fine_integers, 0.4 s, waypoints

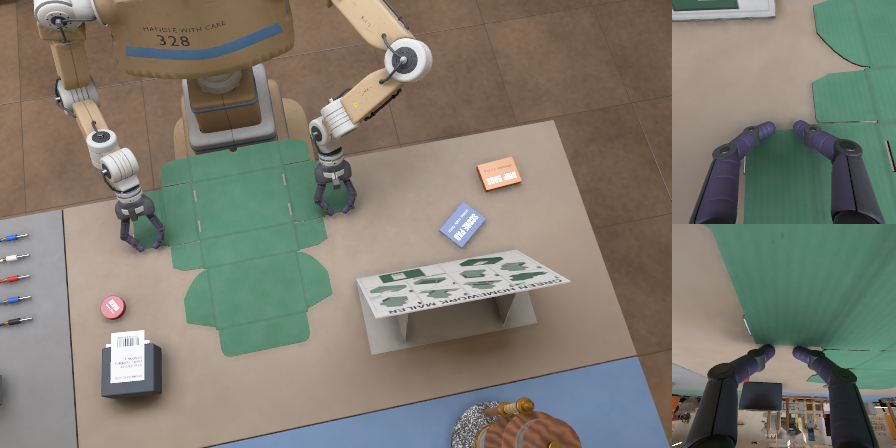R 453 -244 17, 59 0 -81, -1 100 0, 20, tips 0 -19 147, 0 18 146. L 447 249 16, 59 0 -81, 1 -100 0, 20, tips 0 19 146, 0 -18 147. Base. Camera 1004 122 1545, -32 7 -94, 19 98 1
45300,-24387,1655,-90,25140,21,1967,0,-1857,14658,0,1770,14607,44742,24945,1587,-29867,-190,-9698,2007,0,1893,14570,0,-1774,14681,0,0,0

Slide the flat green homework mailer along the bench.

45426,-24337,1507,-104,25158,25,2048,0,-1863,14629,0,1773,14708,44871,24988,1460,-29873,-175,-9644,1939,0,1837,14590,0,-1816,14627,-569,-101,12
